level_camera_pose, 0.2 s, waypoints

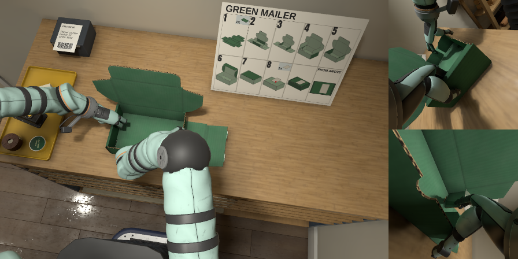R -51 904 269, 50 86 -8, 31 -9 95, 81, tips 12 -19 99, 19 94 102, 0 96 102. L -254 915 357, 3 99 14, -99 0 16, 3, tips 14 -35 102, 18 -50 104, 4 -51 104. Base. Camera 950, 0 94 35, 100 0 0
R487726317550586492531491595081t500500500i500500500m500500500 L437729339503599514401500516003t500500500i500500500m500500500 B500500500

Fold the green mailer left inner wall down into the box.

R487727317550586492531491595081t501501500i499500500m503498501 L437729339503599514401500516000t504471482i498523489m500511495
